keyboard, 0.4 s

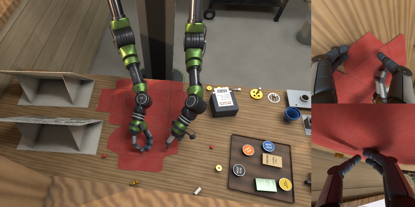R -99 1032 355, 25 66 -71, 81 26 52, 6, tips 0 -14 145, 12 8 144, -12 12 146. L 43 1027 383, -23 94 -25, -65 -34 -68, 67, tips 0 42 145, 12 -42 147, -12 -43 146. Base. Camera 1057, -4 86 51, 100 4 0

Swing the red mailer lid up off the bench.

R> z11 index 0 4 1 L> a4 s2 x1 middle 0 0 1
